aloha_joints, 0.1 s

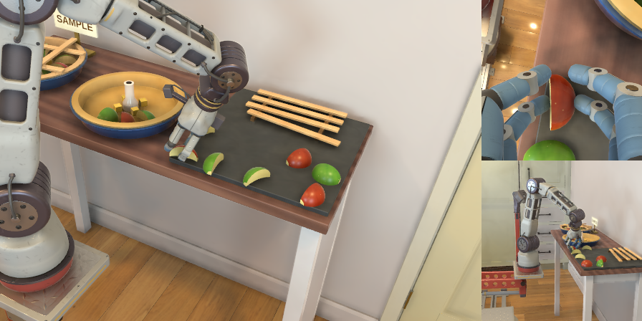R joints 48 6 117 18 78 -68, 605 -202 42, 0 44 -90, 97 21 11, 16, tips 19 -18 146, 18 15 145, -18 21 146, -18 -20 146. Torso joints 199. Base. Camera -177 -669 683, 75 30 -60, 42 -91 7
[0.834, 0.107, 2.034, 0.312, 1.360, -1.193, 0.13, 0.019, -0.018, 0.146, 0.018, 0.015, 0.145, -0.018, 0.021, 0.146, -0.018, -0.020, 0.146, 0.199, 0.000, 0.000, 0.000]

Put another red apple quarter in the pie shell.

[0.834, 0.090, 2.008, 0.310, 1.401, -1.179, 0.12, 0.019, -0.017, 0.146, 0.018, 0.014, 0.145, -0.018, 0.015, 0.145, -0.018, -0.014, 0.145, 0.199, 0.000, 0.000, 0.000]
